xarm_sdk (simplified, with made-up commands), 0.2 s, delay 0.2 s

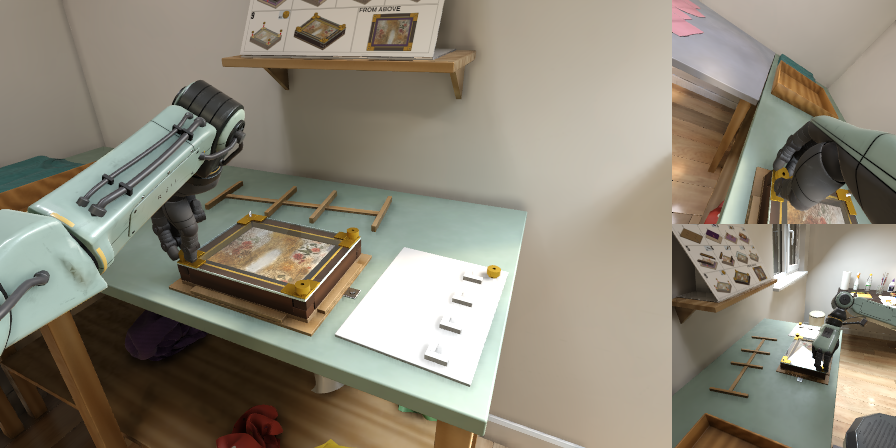R 387 334 71, -1 0 -100, -13 99 0, 9, tips 16 43 147, 31 69 149, 7 74 149, -13 51 68. Base. Camera 242 -281 411, 53 71 -46, 79 -61 -3
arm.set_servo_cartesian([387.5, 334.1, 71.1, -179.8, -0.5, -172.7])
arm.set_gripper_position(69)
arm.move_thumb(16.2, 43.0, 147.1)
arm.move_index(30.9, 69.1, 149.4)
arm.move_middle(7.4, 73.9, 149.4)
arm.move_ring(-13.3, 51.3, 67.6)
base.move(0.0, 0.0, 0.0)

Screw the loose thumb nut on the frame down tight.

arm.set_servo_cartesian([388.5, 335.4, 71.9, -180.1, 0.2, -192.6])
arm.set_gripper_position(0)
arm.move_thumb(24.7, 62.0, 140.8)
arm.move_index(28.7, 58.4, 145.5)
arm.move_middle(7.4, 62.1, 144.3)
arm.move_ring(-13.3, 50.8, 67.9)
base.move(-0.1, 0.0, 0.0)
